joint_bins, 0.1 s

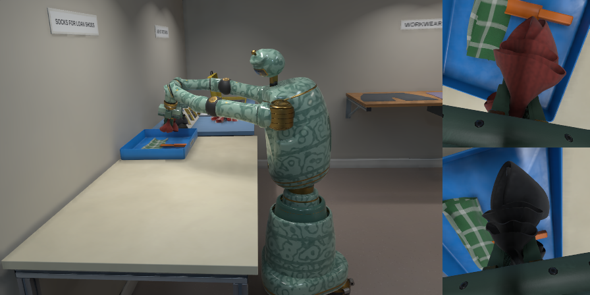R joints 120 32 -112 37 -99 111 -123, 678 -367 132, 0 14 -99, -100 0 0, 16. L joints 107 -21 -55 23 92 -104 -15, 677 -102 149, 22 -22 -95, -98 -6 -21, 16. Torso joints 191. Base. Camera 207 1752 566, 10 -96 -27, -99 -9 -4

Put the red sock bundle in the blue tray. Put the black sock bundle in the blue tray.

124 130 130 133 129 121 133 19 122 129 126 131 124 133 127 19 128 128 128 128
